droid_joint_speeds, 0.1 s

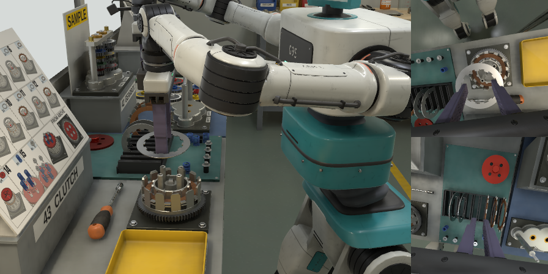R joints 106 62 -86 100 -78 104 -128, 444 -324 196, 1 5 -100, -20 -98 -5, 17. L joints 99 19 -84 95 -78 91 -114, 426 5 157, -2 -13 -99, 20 97 -13, 58. Torso joints 356. Base. Camera 484 970 549, -14 -92 -37, -99 15 0

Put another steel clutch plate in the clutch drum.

[0.15, 0.07, -0.45, 0.07, -0.06, -0.27, -0.07, 0.86, -0.06, -0.05, -0.25, 0.23, -0.26, 0.01, 0.12, 0.52, -0.009, 0.000, 0.000, 0.00]
